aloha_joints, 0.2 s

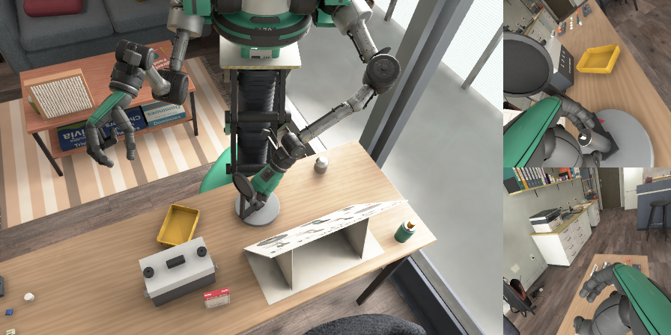R joints 46 13 6 102 -4 -90 70, 622 -348 495, 69 30 -66, 41 -91 1, 27, tips 15 26 125, 24 67 126, 7 68 126, -10 40 66, -21 39 59. L joints 70 28 -103 87 58 -31 21, 461 -22 83, -2 0 -100, -59 81 1, 33, tips 16 -23 124, 24 -71 125, 6 -71 125, -10 -40 63, -22 -39 58. Torso joints 365. Base. Camera 1107 -125 1109, -59 7 -80, 5 100 4
[1.213, 0.480, -1.805, 1.515, 1.005, -0.541, 0.363, 0.34, 0.016, -0.023, 0.124, 0.024, -0.071, 0.125, 0.006, -0.071, 0.125, -0.010, -0.040, 0.063, -0.022, -0.039, 0.058, 0.811, 0.230, 0.106, 1.781, -0.067, -1.574, 1.224, 0.28, 0.015, 0.026, 0.125, 0.024, 0.067, 0.126, 0.007, 0.068, 0.126, -0.010, 0.040, 0.066, -0.021, 0.039, 0.059, 0.365, 0.000, 0.000, 0.000]

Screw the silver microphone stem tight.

[1.078, 0.480, -1.668, 1.596, 0.569, -0.786, 0.910, 0.34, 0.015, -0.023, 0.124, 0.024, -0.070, 0.125, 0.006, -0.071, 0.125, -0.010, -0.040, 0.066, -0.021, -0.039, 0.059, 0.812, 0.230, 0.106, 1.780, -0.067, -1.574, 1.224, 0.29, 0.015, 0.026, 0.124, 0.024, 0.067, 0.126, 0.007, 0.069, 0.125, -0.010, 0.040, 0.066, -0.021, 0.039, 0.059, 0.365, 0.000, 0.000, 0.000]
